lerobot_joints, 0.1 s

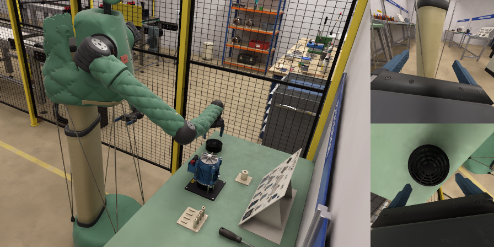R joints 56 8 -87 85 -124 85 -42, 658 200 81, 0 -1 -100, -87 -50 0, 110. L joints -53 50 -14 99 122 -88 29, -27 354 -4, -38 -92 4, -92 37 -11, 110. Torso joints 910. Base. Camera 657 -1449 1036, -10 88 -47, 99 15 7
{"right_j1.pos": 55.5, "right_j2.pos": 8.0, "right_j3.pos": -86.9, "right_j4.pos": 85.1, "right_j5.pos": -124.1, "right_j6.pos": 85.3, "right_j7.pos": -42.5, "right_grip.pos": 100, "left_j1.pos": -52.9, "left_j2.pos": 50.0, "left_j3.pos": -13.9, "left_j4.pos": 98.9, "left_j5.pos": 121.8, "left_j6.pos": -88.2, "left_j7.pos": 29.1, "left_grip.pos": 100, "t1.pos": 910.3, "forward.pos": 0.0, "left.pos": 0.0, "turn_left.pos": 0.0}

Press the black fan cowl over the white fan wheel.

{"right_j1.pos": 55.4, "right_j2.pos": 7.8, "right_j3.pos": -87.0, "right_j4.pos": 84.8, "right_j5.pos": -124.4, "right_j6.pos": 85.0, "right_j7.pos": -42.6, "right_grip.pos": 100, "left_j1.pos": -53.0, "left_j2.pos": 50.0, "left_j3.pos": -13.9, "left_j4.pos": 99.0, "left_j5.pos": 121.8, "left_j6.pos": -88.1, "left_j7.pos": 29.1, "left_grip.pos": 100, "t1.pos": 909.9, "forward.pos": 0.0, "left.pos": 0.0, "turn_left.pos": 0.0}
